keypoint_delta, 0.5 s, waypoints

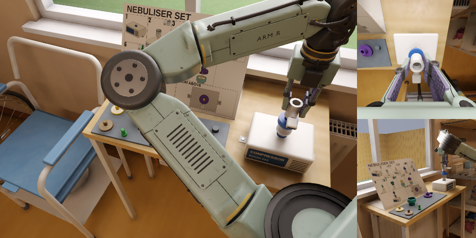R 262 459 419, 2 100 1, 94 -1 -34, 28. Camera 647, -3 77 64, 100 4 0

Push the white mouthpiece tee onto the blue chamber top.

R500516500526500490474501509
